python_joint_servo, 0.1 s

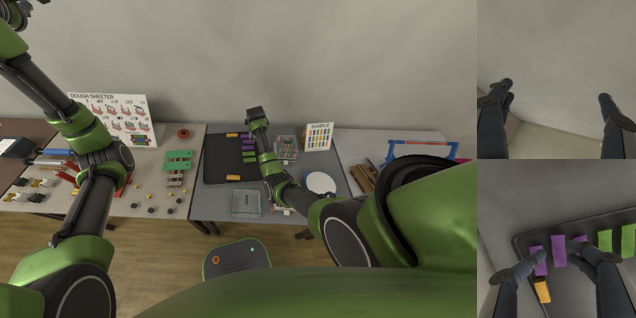R joints 1 28 78 -11 -69 -164, 694 -246 52, -2 0 -100, -96 29 2, 31, tips 0 -24 146, 12 23 146, -12 24 147. L joints 11 63 114 -4 -110 -7, 714 346 728, 94 17 28, 26 16 -95, 126, tips 0 75 145, 12 -74 147, -12 -74 147. Torso joints 589. Base. Head -14 57. Camera 103 -16 781, 53 -13 -84, -24 -97 0
right.servo_j([0.012, 0.490, 1.369, -0.186, -1.207, -2.858])
right.gripper.move(0.031)
right.move_thumb(0.000, -0.024, 0.146)
right.move_index(0.012, 0.023, 0.146)
right.move_middle(-0.012, 0.024, 0.147)
left.servo_j([0.188, 1.097, 1.992, -0.065, -1.920, -0.115])
left.gripper.move(0.126)
left.move_thumb(0.000, 0.075, 0.145)
left.move_index(0.012, -0.074, 0.147)
left.move_middle(-0.012, -0.074, 0.147)
torso.move(0.589)
base.move(0.000, 0.000, 0.000)
head.move(-0.242, 0.994)

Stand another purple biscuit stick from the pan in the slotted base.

right.servo_j([0.011, 0.485, 1.366, -0.187, -1.199, -2.854])
right.gripper.move(0.030)
right.move_middle(-0.012, 0.023, 0.147)
head.move(-0.240, 0.994)
